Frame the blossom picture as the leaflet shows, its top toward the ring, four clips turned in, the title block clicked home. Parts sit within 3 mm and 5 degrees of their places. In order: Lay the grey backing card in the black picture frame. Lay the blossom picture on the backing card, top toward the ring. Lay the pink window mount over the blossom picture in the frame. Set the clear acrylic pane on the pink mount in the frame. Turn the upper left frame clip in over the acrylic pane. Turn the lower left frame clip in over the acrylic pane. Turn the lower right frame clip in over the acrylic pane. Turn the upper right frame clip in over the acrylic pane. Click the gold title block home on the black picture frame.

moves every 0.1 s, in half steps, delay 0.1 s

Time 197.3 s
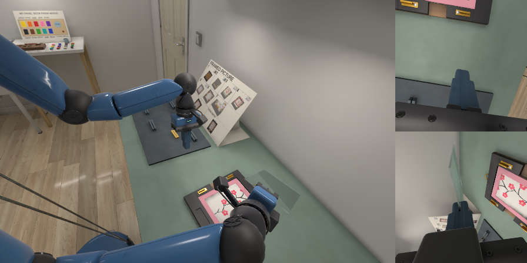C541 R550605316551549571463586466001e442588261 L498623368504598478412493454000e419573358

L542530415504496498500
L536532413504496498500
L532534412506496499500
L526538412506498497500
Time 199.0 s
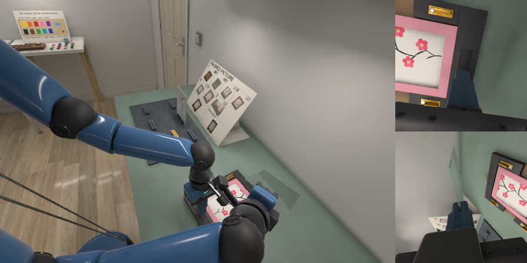C541 R550605316551550570463586466001e442588261 L512646322508599486414500449000e431566337

R500500500
hold
hold
L500512500
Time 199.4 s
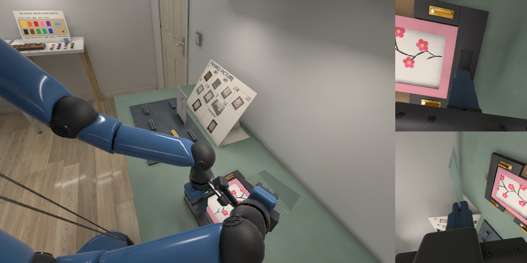C541 R550606316551550570463586466001e442588261 L512647322507599486414500449000e431566337

L502522500
L504518500
L504510502
L506504505
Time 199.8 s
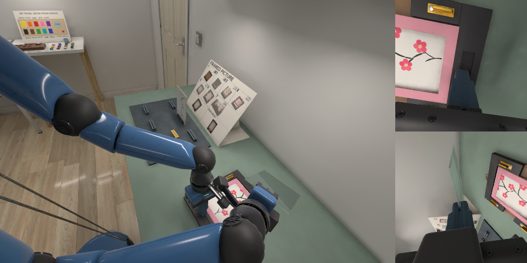C541 R550606316551550570463586466001e442588261 L513650322507599486414499449000e434564336

L508500505
L508500505
L506500505
hold
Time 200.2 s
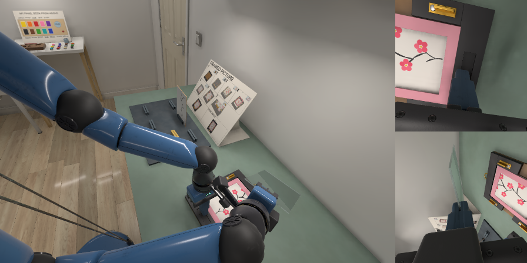C541 R550605316551549570463586466001e442588261 L514650323507599486414499449000e436561337

L502500500
hold
hold
L500498500
hold
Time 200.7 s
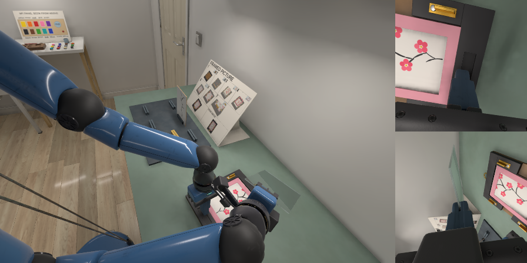C541 R550606316551550570463586466001e442588261 L514650323507599486414499449000e437560337

L504498502
L506500505
L508498505
L506498503
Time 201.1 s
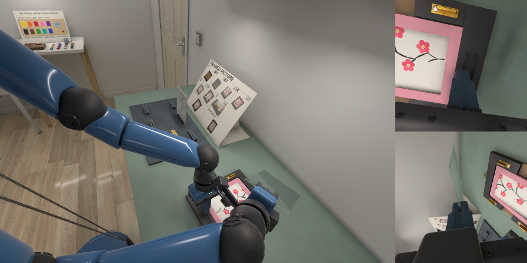C541 R550606316551550570463586466001e442588261 L515650323508599486414500449000e438559337

L504500502
hold
hold
hold
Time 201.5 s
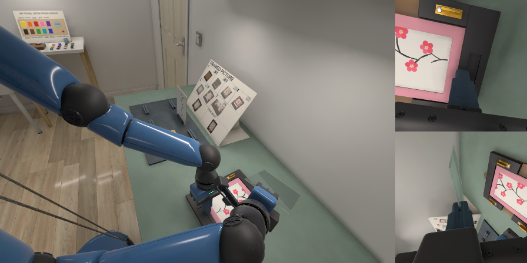C541 R550606316551550570463586466001e442588261 L516650324507599486414500449000e440557337

L499484516498496500500
L495470536494490501500
L486466563490486505500
R497498506 L477468582485482507500
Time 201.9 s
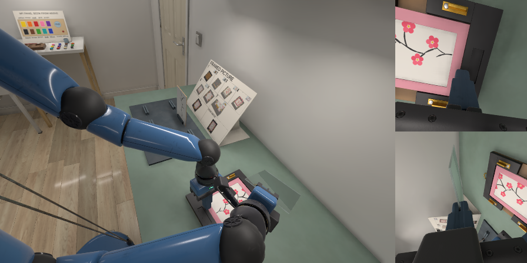C541 R551606316551549570463586466001e442588261 L516647328508599485416498446000e436561339

R488500523498506500500 L470472592484482505500
R476500542498510502500 L466476593484482505500
R455504556496514504500 L460476591484484503500
R437508559496520502500 L456474589484484501500
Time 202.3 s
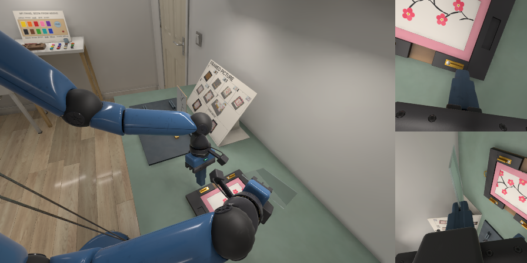C541 R548606321553551568461586466001e440588261 L510641347507596474424488436000e428568350

R420520541500518498500 L451474584482484500500
R416532521502516496500 L447474582482486498500
R426552500504512498500 L443474579484488499500
R439568487506506499500 L441474577486488497534
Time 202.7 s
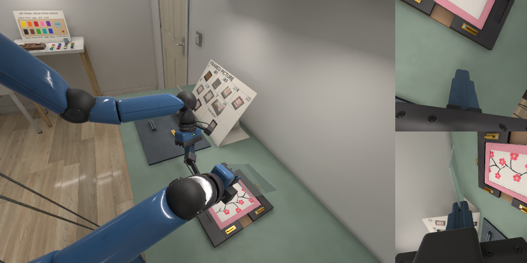C541 R532611330562552559457585471001e429586252 L500635366511592463431480430000e419573359

R463568485504504498500 L439472573486490495500
R485558491502502498500 L436472571487492493500
R496534498 L434472569487492493500
L430472566489494491500
